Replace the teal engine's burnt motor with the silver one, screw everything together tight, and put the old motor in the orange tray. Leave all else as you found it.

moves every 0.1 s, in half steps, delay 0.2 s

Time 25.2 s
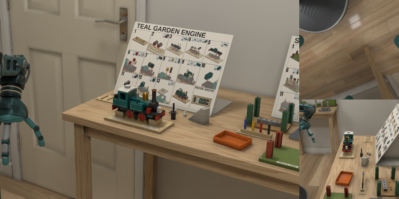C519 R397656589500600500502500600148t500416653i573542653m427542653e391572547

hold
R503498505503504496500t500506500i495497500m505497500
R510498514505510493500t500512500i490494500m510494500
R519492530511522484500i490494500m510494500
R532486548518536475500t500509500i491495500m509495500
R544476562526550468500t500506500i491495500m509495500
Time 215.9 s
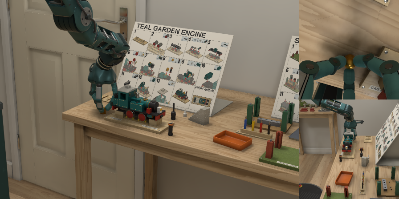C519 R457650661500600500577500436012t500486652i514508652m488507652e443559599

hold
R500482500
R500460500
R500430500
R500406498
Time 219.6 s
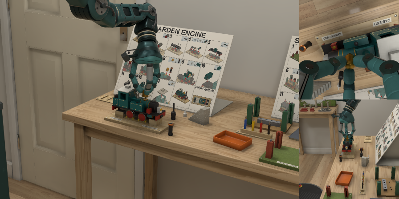C519 R495625637498600498479502598012t500486652i514508652m488507652e454551604

R502506502503500496500
R500506502503500496500
R500508500
R500508500502502500500
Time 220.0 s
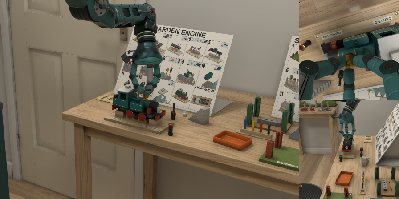C519 R495626637500600500479500598012t500486652i514508652m488507652e454552603

R502504500500516500500
R500502500500536500500t500508496i489494494m511494494
R500504500500562500500t500509495i488493493m512493493
R500504500500584500500t500510495i487492492m513492493
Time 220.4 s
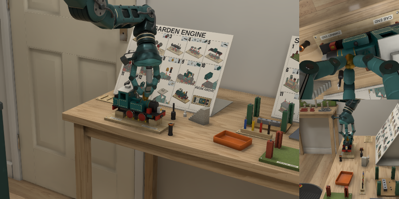C519 R495626637500600500486500599012t500486652i514508652m488507652e455550604

R498502500500596502500
R498502500500598502500
R498502500502598502500
R498502500502598500500
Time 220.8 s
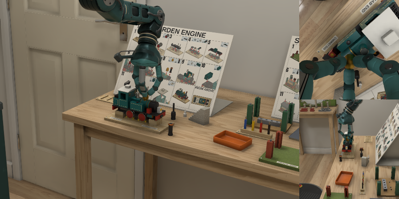C519 R495627637501600500543500590012t500486652i513508652m488507652e464542607

R498502500502596502500
R498502502502596502500
R500502502502598502500
R500502502502598500500
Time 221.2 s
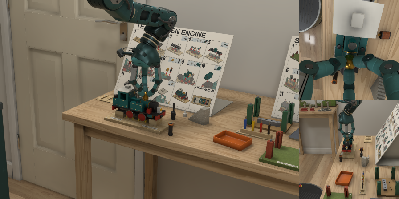C519 R495627637501600500590500543012t500486652i513508652m488507652e466545601

R500502502502598500500
R500502502502596500500
R502502502502596500500
R502502502502598498500
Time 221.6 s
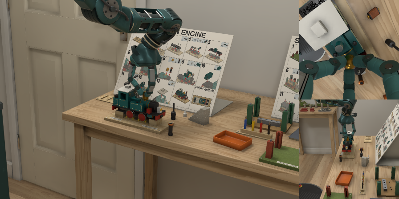C519 R494627637500600500597500475012t500486652i513508652m488507652e461555591

R502502502502598498500
R502502502502598498500
R504504503502598498500
R504502501500596498500
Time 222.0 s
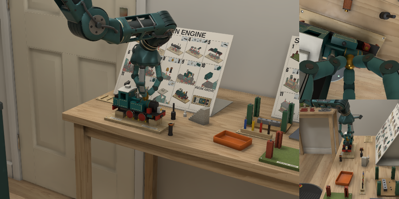C519 R494627637500600500559500419012t500486652i513508652m488507652e452563582

R502502500500596498500
R504502501500598498500
R504502501500598498500
R504502501500590498500
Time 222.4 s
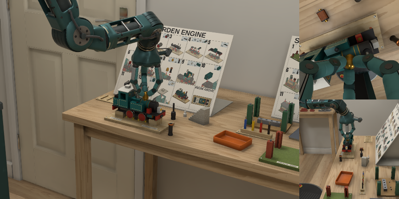C519 R494627638499600500495500400012t500486652i513508652m488507652e443568577

R504502501501558496500
R504502501501524496500
hold
hold
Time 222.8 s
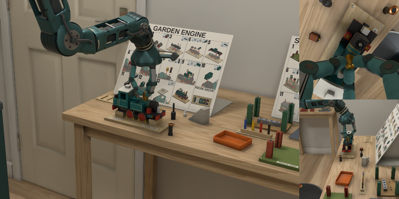C519 R495627638500600501446501416012t500486652i513508652m488507652e438569576

R502500500500500500500
hold
hold
hold
R500500500500500500500
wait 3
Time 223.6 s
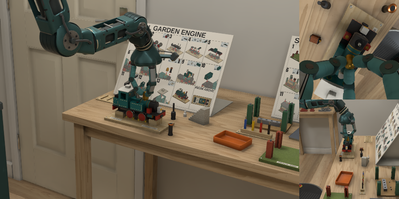C519 R495627638500600501445501416012t500486652i513508652m488507652e438570576

Ri488493494m512492493
R502502500500498500500t500504498i494496497m506496497
R504504499498496500500t500499500i499500500m500500501
R504504499498488500500i501500500m499501500
R502504498498474500500t500498500i502501500m499501500
R500504498498444500500t500498500m499501499
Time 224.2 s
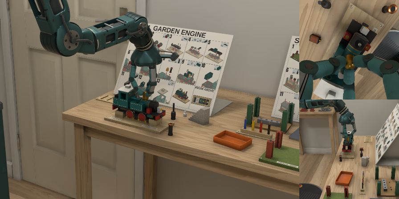C519 R495626638500600500448500414014t500485652i514508652m487508653e439569576

R500502498500416500500t500497500i502501499m498501499
R502502498500402500500i502501500
R502500500500398500500i501501500
R500498500500396502500i499500500
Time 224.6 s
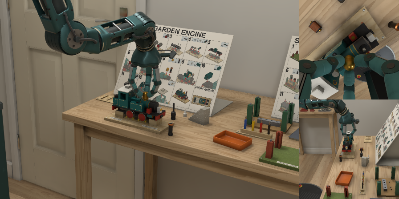C519 R495627637500600499497499400020t500482652i516509651m484509652e444568577

R500498500500396502500
R500500500500396502500m499501500
R500500500500396502500t500499500i500500501
R502498500500396502500
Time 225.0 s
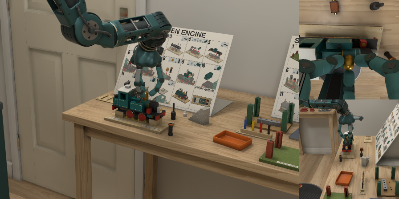C519 R495627637501600499565499424020t500482652i516509651m484509652e454562584

R500498500500398502500
R500498502500398500500t500499500i501500500
R500500502500398500500
R500500502500398500500
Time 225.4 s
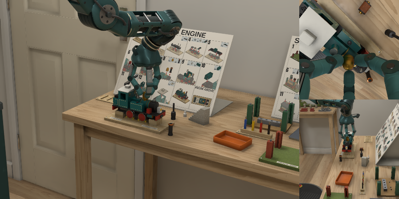C519 R495627637501600500599499486022t500481652i516509652m483510652e463552594

R498498502500398502500
R500498502498398500500
R500498500498396500500
R498500500500396500500
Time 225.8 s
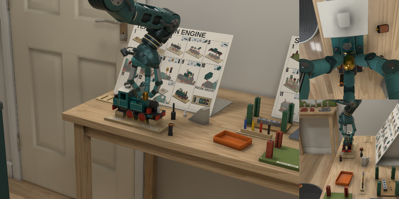C519 R495627637500600500583500555022t500480652i517510652m483510652e467542604

R498498502500398500500
R498500500500398500500
R498500500498398500500
R498502500498396500500
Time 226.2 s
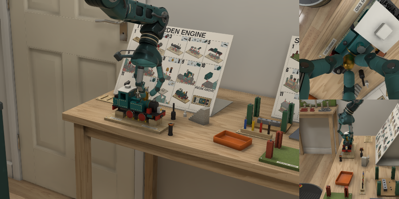C519 R495627638500600501525499597022t500480652i517510652m483510652e461545607

R500500500500396498500
R500500500500398498500
R498500500500398498500
R498500500500398500500
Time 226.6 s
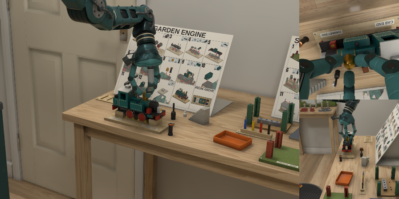C519 R495627637500600500454500589022t500480652i517510652m483510652e450556600

R498502498500398500500
R500502498500398500500
R498502498500396500500
R500500498500396500500
